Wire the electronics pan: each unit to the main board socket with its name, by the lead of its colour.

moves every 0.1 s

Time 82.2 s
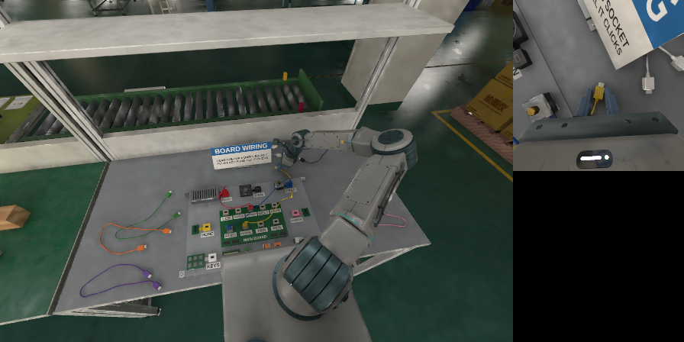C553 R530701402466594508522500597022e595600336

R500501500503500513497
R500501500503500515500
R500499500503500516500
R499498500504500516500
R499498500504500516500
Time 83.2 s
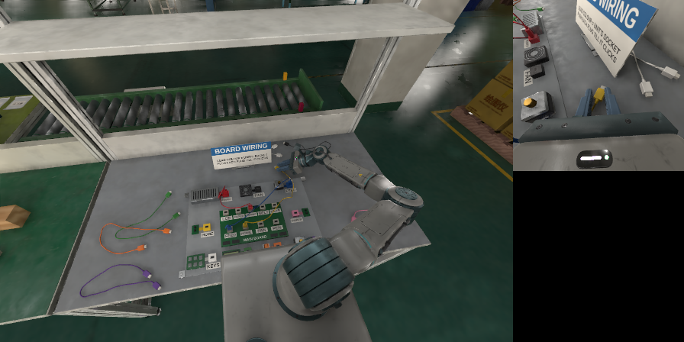C553 R530700402422560518523500597022e611639315

R499502500502500508500
R499502500501500504500
R500501500500500501497
R500500500500500500496
R500500500500500500490
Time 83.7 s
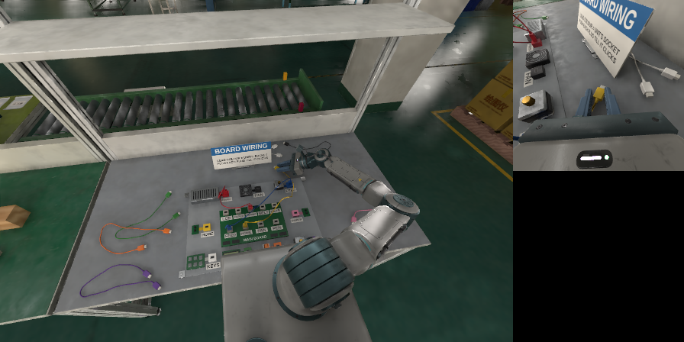C553 R529700402418553519523500597022e611645312

hold
R500500500500500500490
R500500500500500500492
R500500500500500500492
R500500500500500500492
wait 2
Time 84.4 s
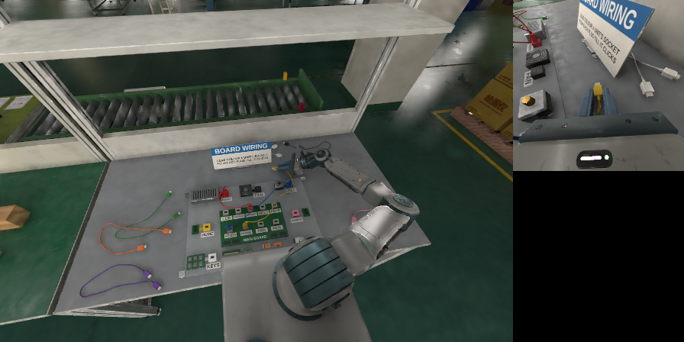C553 R529700402417553519523500597016e611645312

R500495500
R499489500499500498500
R499481500499502495500
R499475499498503493500
R497468495497505490500
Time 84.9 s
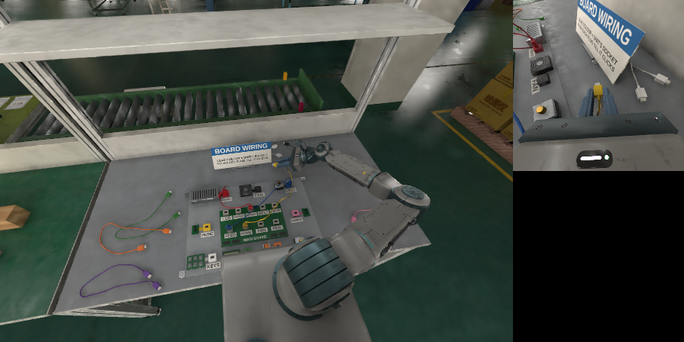C553 R529691402423560521526500596016e613635313

R492464492496506487500
R485465486496506485500
R479469479495507485500
R474477473494508485500
R470485470494508485500e448405519
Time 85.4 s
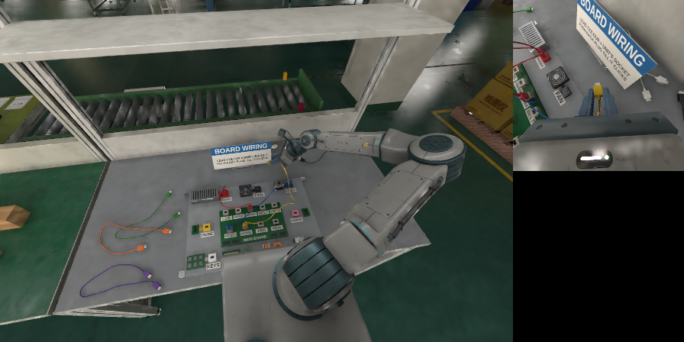C553 R520676393443579523538500593016e606590320

R468493469493508485500e431411520
R467497468493508485500e420423517
R468498468493509485500e415438511
R469498468492509485500e417452505
R468498468492509486500e426466502
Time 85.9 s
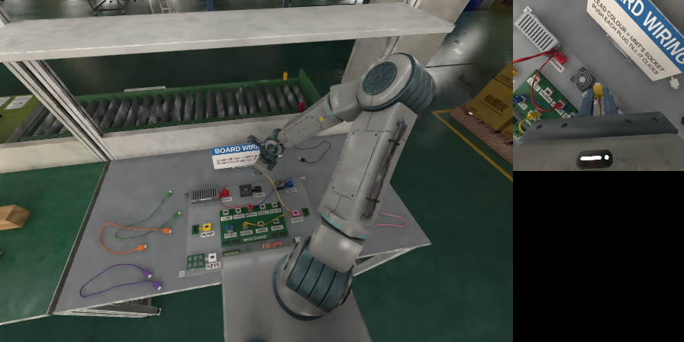C553 R500673374473595518553499585016e564551328

R467498468492509486500
R468498468491510486500
R467498468491510487500
R467499468491510488500
R467499468490510488500
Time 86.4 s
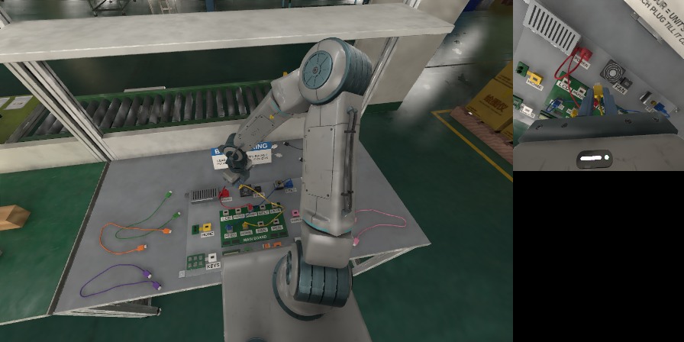C553 R483672358496600506566498575016e535546329

R467499468490510489500
R467499468490510490500
R467499468490511490500
R467500468489511491500
R467502469489512492500
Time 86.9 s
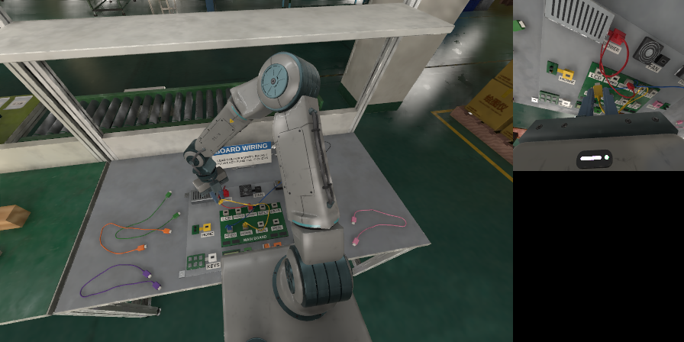C553 R463672339516597482581498558016e517553335

R468506470490512492500
R471514472490513493500e476532518
R475521476490514494500e486543526
R484525484490514495500e495545527
R492525492491514496500e502542524
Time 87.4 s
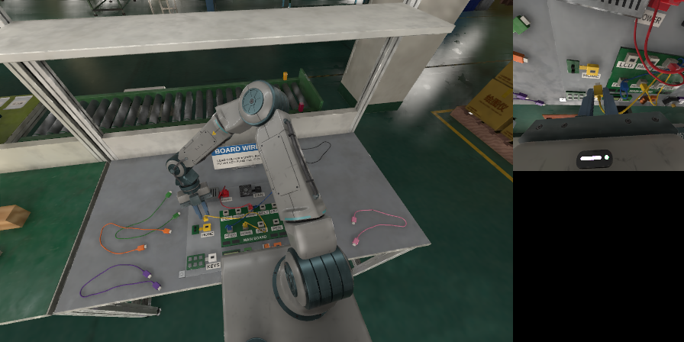C553 R450682326520589459593496537016e507571345

R496521497492515497500e509537521
R499516499494514498500e514530517
R500510500496511499500e514521512
R500505500497508499500e511514508
R500502500498505500500
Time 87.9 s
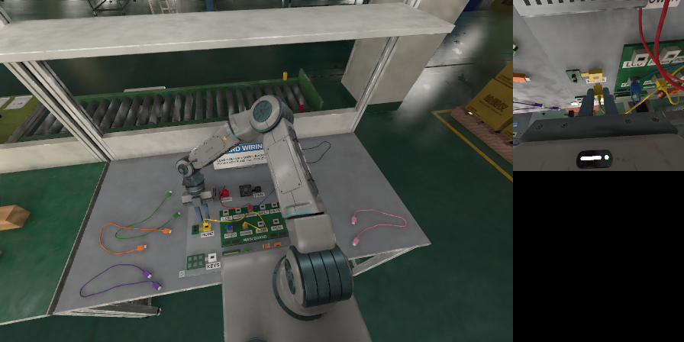C553 R449689326513584448598495517016e512586354

hold
R501500500500501500500
hold
R500500500
hold
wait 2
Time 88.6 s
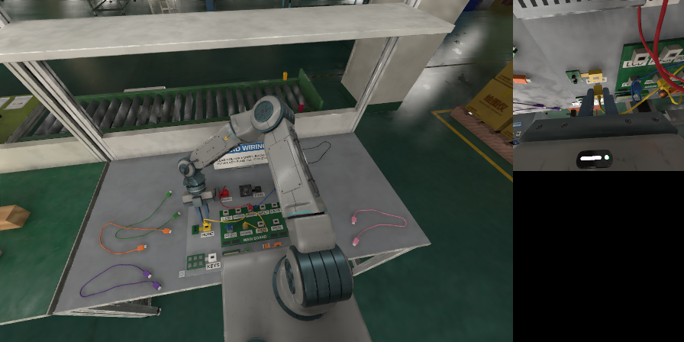C553 R450689326512584447599495515016e513586354

R499504500500499499500
R498507500500498499500
R498507500
R500506500500499500500
R500505500
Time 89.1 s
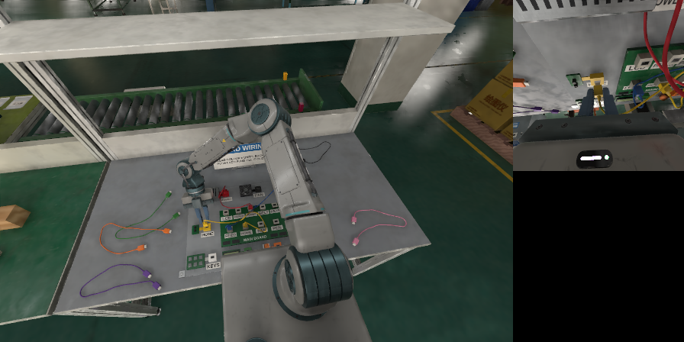C553 R449692326514584447598494517016e511589354

R500504500
R500505500
R500506500
R500510500501500500500
R500514499502500500500
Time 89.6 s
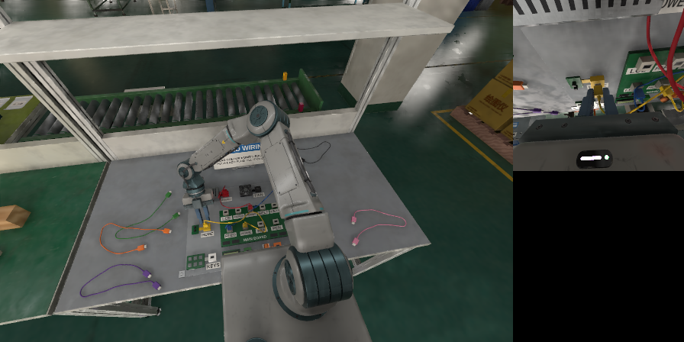C553 R448694326514584447598495518016e510591355

R501515498503500501500
R502514499
hold
R500510500
R500503500501500499500
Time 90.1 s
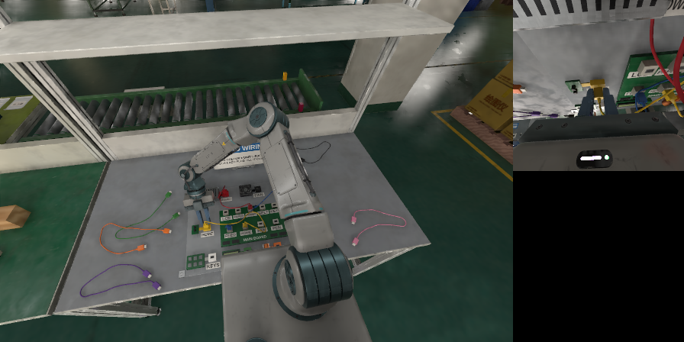C553 R449696326513584448598495518017e510591355

R500498500500500499500
R500497500
R500496500499500500500
hold
R500497500
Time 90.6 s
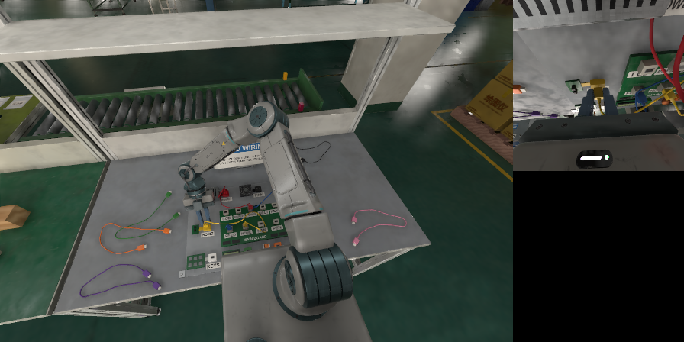C553 R449695326514584448598495518016e510591354

R500497500499500500510
hold
hold
hold
hold
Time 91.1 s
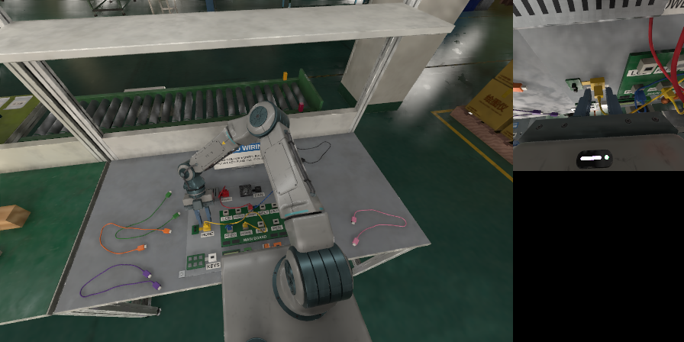C553 R449695326514584447598495518026e510591355

R500497502
R499491505
R498484508501499500500
R497477510502497500500
R498469510504493501500
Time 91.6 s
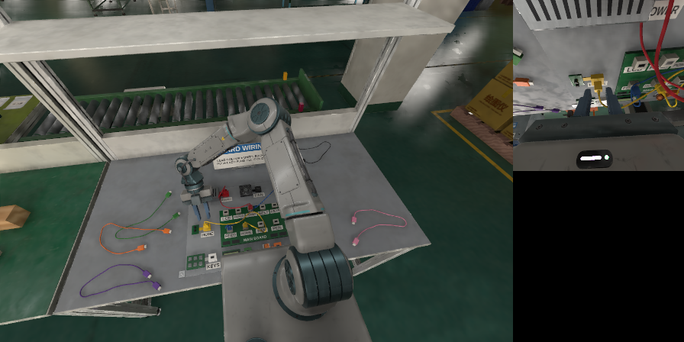C553 R448688329515584449598494520026e511587354

R501465510507491503500
R514469515508491503500
R528476521508491503500
R537486525509491504500
R540494526509492504500
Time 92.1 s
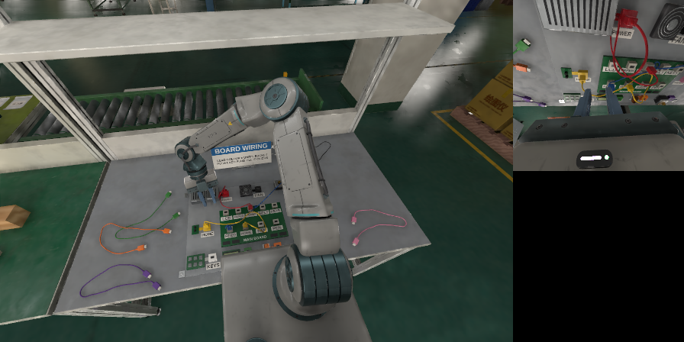C553 R456674337517591463594496534026e521570348

R541499526509493505500
R541501526510493505500
R542501526510493505500e536484490
R541501526510494505500e537486489
R541501526510494506500
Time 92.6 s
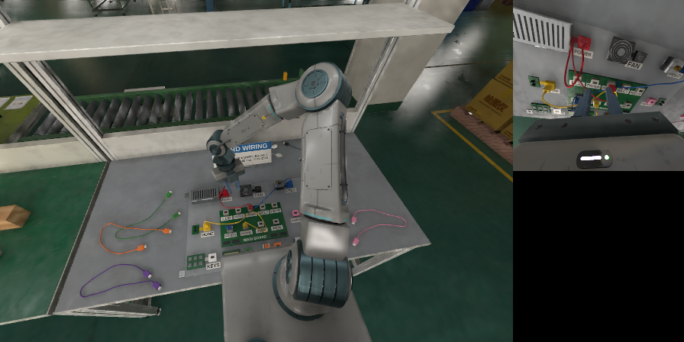C553 R479674351512598482589497546026e540561343

R541501525510494506500
R540501526510495506500
R540502526509495507500
R541502526509495507500
R541501526510495507500
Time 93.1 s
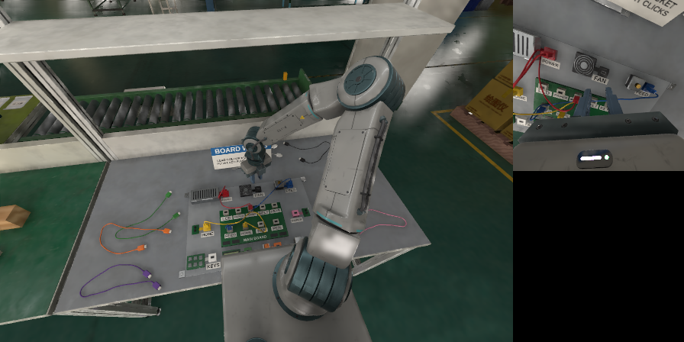C553 R504675367500600503584498555026e559555333

R540500526510495507500
R540501526510495508500e539504482
R541502526509495508500
R541502526509496508500
R540501526510496508500
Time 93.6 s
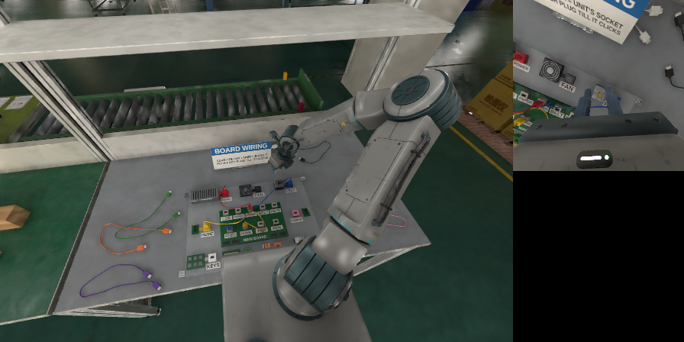C553 R526675381484597521578499562026e580558323

R540501526510496508500
R540501526509496508500
R541501527509496508500
R541501527509496509500
R540502527509496509500
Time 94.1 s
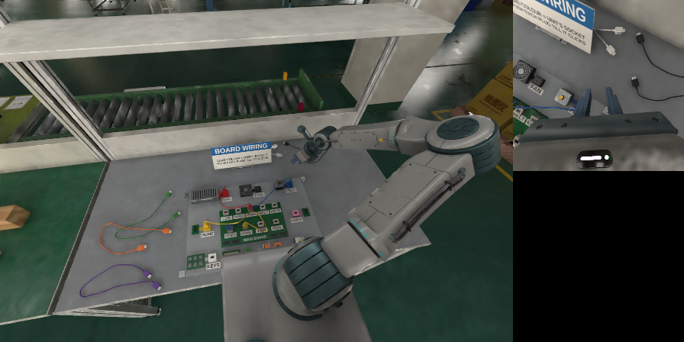C553 R549675396468588535573500568026e606576311

R540504526509496509500
R539508526509496509500
R535515523509496509500
R529522519509496509500
R519526513509496509500
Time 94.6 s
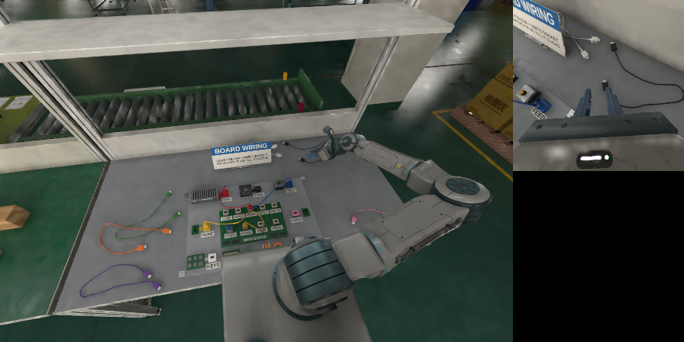C553 R569682408451574546568500573026e621611301

R510526507509496509500
R503520503509497509500
R501514501508497509500
R500509500507497508500
R500506500505498507500
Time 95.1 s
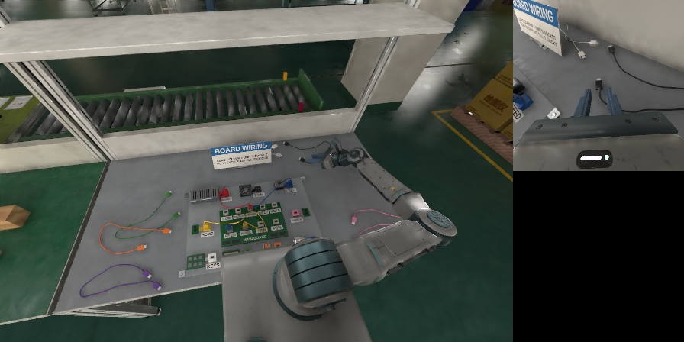C553 R572692410437557552563500577026e621639294

R499503500503499504500
hold
hold
R500500500
R500500500500499501500
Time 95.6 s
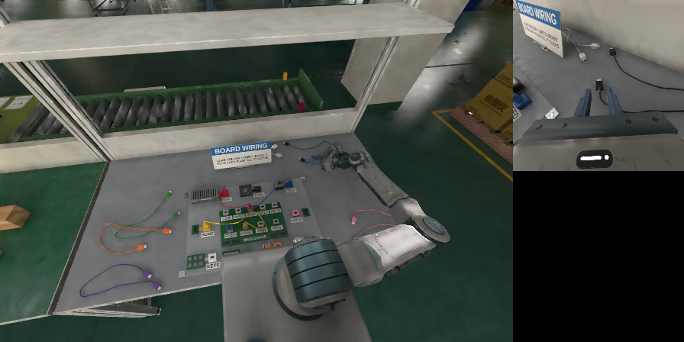C553 R572693410434554553563500578026e620643293

hold
R500500500500500500500
hold
R499500500
R496502503
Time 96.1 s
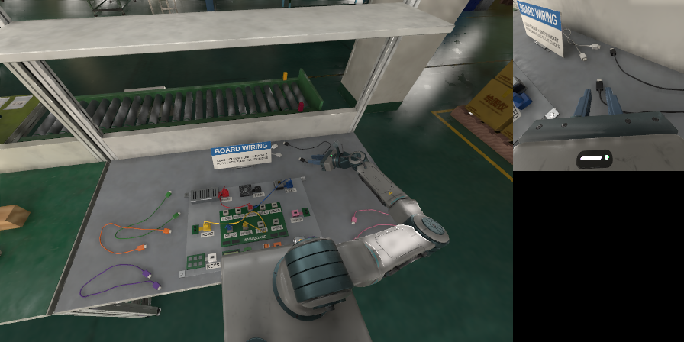C553 R572693410434553553562500578026e620644293

R493503506
R490505509
R489507510500501500500
R488510510
R489511509
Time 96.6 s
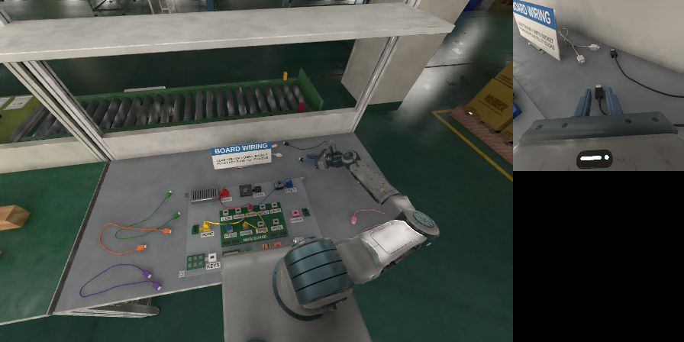C553 R567697415434553553563500578026e617645298

R493510507
R495508504
R498505502
R499503501
hold
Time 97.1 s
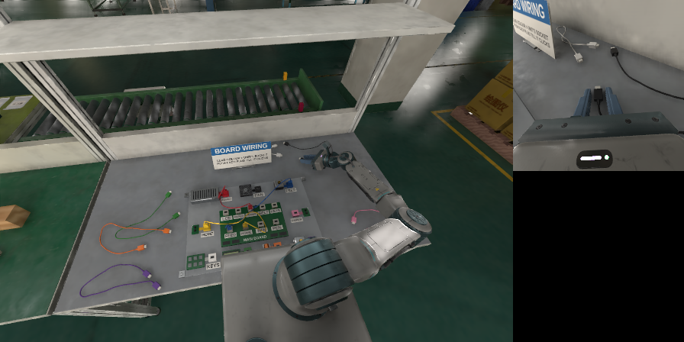C553 R564701417434553553563500578026e615648301

hold
R500499499500500500474
hold
R500500500
hold
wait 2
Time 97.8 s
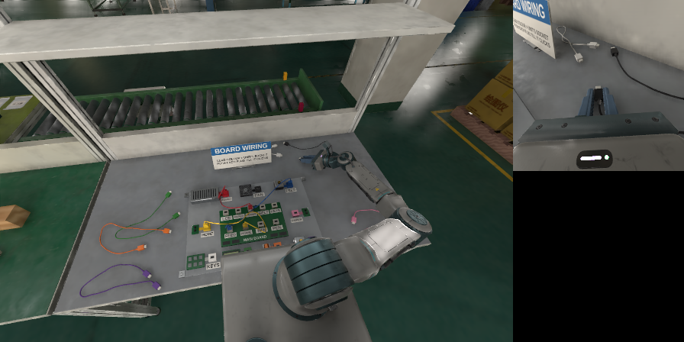C553 R564701417434553553563500578016e616648301

R500495500500501500500
R500489500499501499500
R500482499498502497500
R499476499496503494500
R496468497493505491500
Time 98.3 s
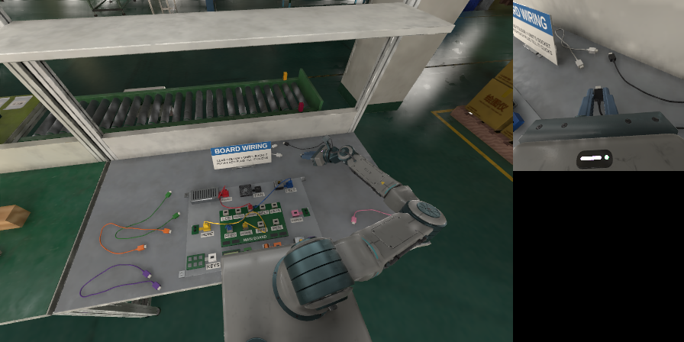C553 R564691417440560553566500575016e618638301

R492464494490506490500
R486466489489507489500
R481470485489507489500
R475477481488507489500
R472484478487507489500
